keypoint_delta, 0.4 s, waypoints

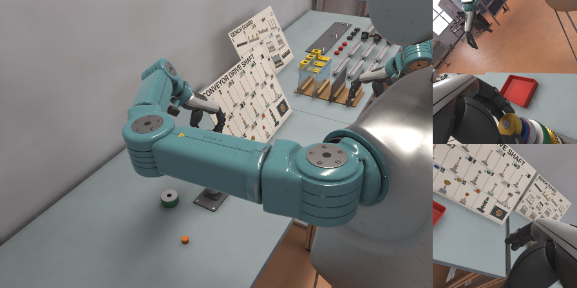R 429 631 984, 0 100 0, -54 0 84, 96, tips 15 -12 123, 21 106 124, 4 106 125. L -59 600 821, -1 100 -1, -92 -1 -39, 26, tips 15 -25 124, 24 -66 125, 6 -67 124. Base. Camera 844, -4 61 79, 100 6 0

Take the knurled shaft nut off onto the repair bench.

R500500500 L501499501528499490470499509t503471490i498514496m500514495 B500500500
